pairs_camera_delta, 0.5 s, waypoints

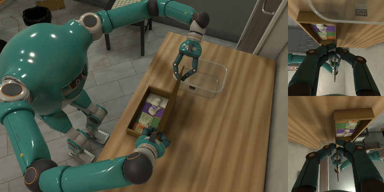R 47 130 741, 26 -18 95, -93 -32 19, 0, tips 0 -9 146, 12 8 147, -12 9 147. L 153 -79 885, -30 95 12, 92 32 -22, 0, tips 0 9 146, 12 -9 147, -12 -9 147. Base. Camera 818, 1 -58 -82

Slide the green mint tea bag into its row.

R: position x=-1 y=-1 z=+1 rotation rx=+0.0 ry=+1.7 rz=+2.4 grip=-1 thumb thumb_x=+0 thumb_y=+12 thumb_z=-6 index index_x=+0 index_y=-10 index_z=-4 middle middle_x=+0 middle_y=-10 middle_z=-4 | L: position x=+0 y=+0 z=+0 grip=-1 thumb thumb_x=+0 thumb_y=-13 thumb_z=-6 index index_x=+0 index_y=+10 index_z=-5 middle middle_x=+0 middle_y=+10 middle_z=-5 | base forward=+0 left=+0 turn_left=+0.0
